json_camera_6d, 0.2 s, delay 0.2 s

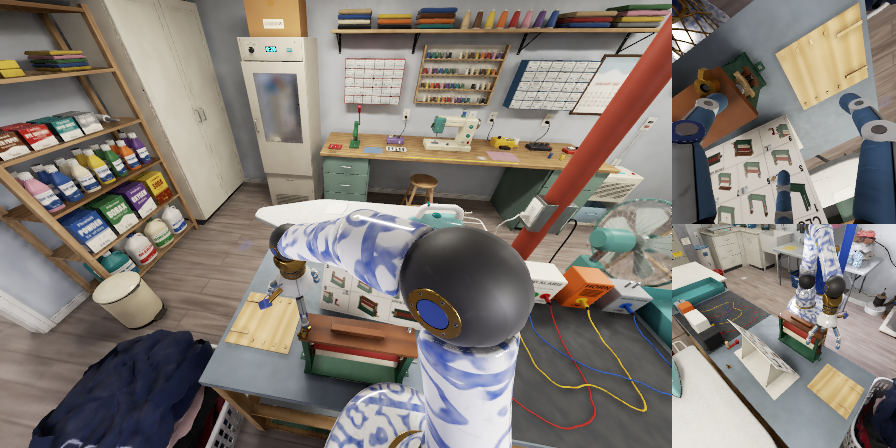R -107 208 629, -5 69 72, -36 -69 63, 136, tips 0 -77 147, 66 38 147, -66 38 147. Base. Camera 1625, 0 -77 -63
{"arm": {"position": [-0.107, 0.208, 0.629], "rotation": [-0.931, 0.231, -0.284, -0.362, -0.688, 0.629], "gripper": 0.136, "thumb": [0.000, -0.077, 0.147], "index": [0.066, 0.038, 0.147], "middle": [-0.066, 0.038, 0.147]}, "base": [0.000, 0.000, 0.000]}

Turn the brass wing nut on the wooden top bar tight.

{"arm": {"position": [-0.096, 0.228, 0.606], "rotation": [-0.931, 0.227, -0.287, -0.361, -0.696, 0.621], "gripper": 0.137, "thumb": [0.000, -0.076, 0.147], "index": [0.066, 0.038, 0.147], "middle": [-0.067, 0.038, 0.147]}, "base": [0.000, 0.000, 0.000]}
